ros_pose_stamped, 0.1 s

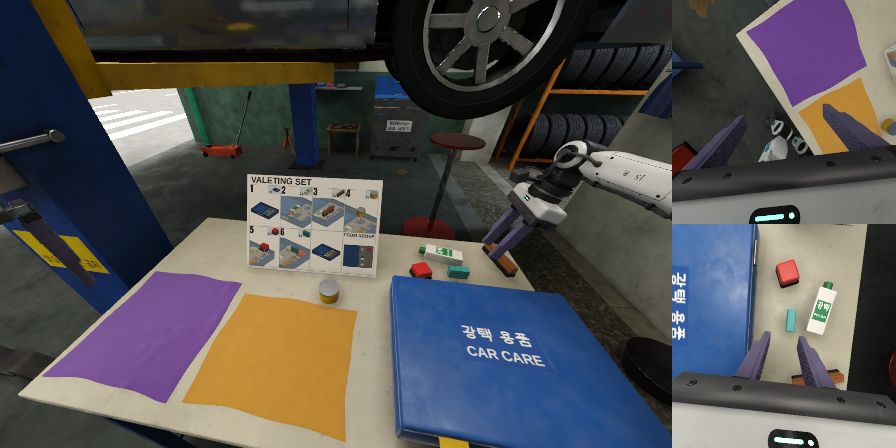R 547 -488 149, 9 24 -97, 94 -34 0, 46. L 377 381 289, 0 -1 -100, 77 -64 1, 128. Base. Camera 157 -11 556, 80 -11 -59, -13 -99 0
right_pose: {position: {x: 0.5467, y: -0.4877, z: 0.1485}, orientation: {x: -0.811, y: -0.571, z: -0.106, w: 0.075}}
right_gripper: {position: 0.0456}
left_pose: {position: {x: 0.3769, y: 0.3813, z: 0.2895}, orientation: {x: 0.905, y: 0.424, z: 0.000, w: 0.003}}
left_gripper: {position: 0.1280}
base: {forward: 0.0000, left: 0.0000, turn_left: 0.000}

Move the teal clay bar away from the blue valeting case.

right_pose: {position: {x: 0.5461, y: -0.4886, z: 0.1485}, orientation: {x: -0.811, y: -0.570, z: -0.107, w: 0.074}}
left_pose: {position: {x: 0.3778, y: 0.3802, z: 0.2894}, orientation: {x: 0.905, y: 0.424, z: 0.000, w: 0.002}}
base: {forward: 0.0000, left: 0.0000, turn_left: 0.050}
